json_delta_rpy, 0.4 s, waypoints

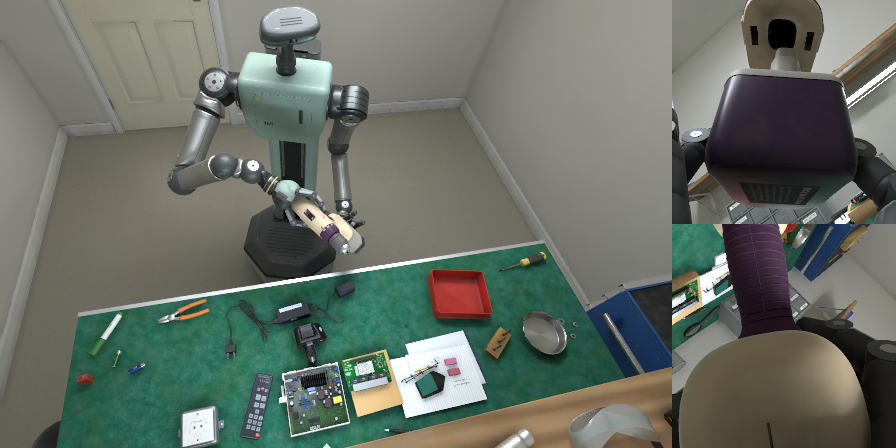R 513 160 1157, 34 88 -34, -58 48 66, 39, tips 0 -34 144, 23 17 145, 0 23 147, -23 29 146. L 426 262 938, 68 4 73, 61 -58 -54, 62, tips 0 39 144, 23 -84 143, 0 -41 145, -23 -78 145. Camera 1168 194 2083, -56 3 -83, -8 99 9

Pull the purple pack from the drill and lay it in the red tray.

{"right": {"position": {"x": -1.1, "y": -1.2, "z": 2.7}, "rotation": {"roll": 0.4, "pitch": -0.4, "yaw": 0.0}, "grip": 0.19, "thumb": {"thumb_x": 0.0, "thumb_y": 49.3, "thumb_z": -25.9}, "index": {"index_x": 0.0, "index_y": -24.1, "index_z": -11.8}, "middle": {"middle_x": 0.0, "middle_y": -28.3, "middle_z": -12.3}, "ring": {"ring_x": 0.0, "ring_y": -29.6, "ring_z": -11.1}}, "left": {"position": {"x": 4.8, "y": 69.6, "z": 7.6}, "rotation": {"roll": -2.6, "pitch": 9.5, "yaw": -1.3}, "grip": 0.38, "thumb": {"thumb_x": 0.0, "thumb_y": -49.7, "thumb_z": -22.8}, "index": {"index_x": 0.0, "index_y": -4.8, "index_z": -3.7}, "middle": {"middle_x": 0.0, "middle_y": 71.2, "middle_z": -48.5}, "ring": {"ring_x": 0.0, "ring_y": -0.7, "ring_z": -0.4}}}
